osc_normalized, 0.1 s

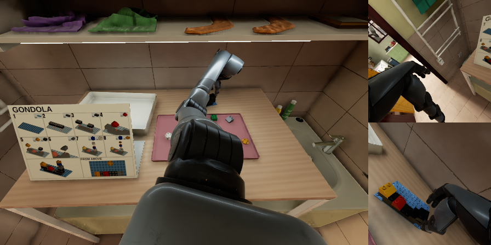R 111 -861 99, 0 0 -100, 60 -80 0, 47, tips 16 14 124, 26 79 125, 6 78 125, -13 40 66. L 552 86 349, 0 0 -100, -100 0 0, 96, tips 17 13 122, 29 -106 123, 6 -107 125, -18 -107 121. Base. Head -75 45. Camera 72 -79 594, 19 -69 -70, -96 -27 0

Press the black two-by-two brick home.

[0.003, 0.000, -0.003, 0.000, 0.001, 0.024, 0.02, 0.000, 0.000, 0.000, 0.000, 0.000, 0.000, 0.000, 0.000, 0.000, 0.000, 0.000, 0.000, 0.000, 0.000, 0.000, 0.000, 0.000, 0.000, -1.00, 0.000, 0.000, 0.000, 0.000, 0.000, 0.000, 0.000, 0.000, 0.000, 0.000, 0.000, 0.000, 0.000, 0.000, 0.000, 0.000, 0.000]
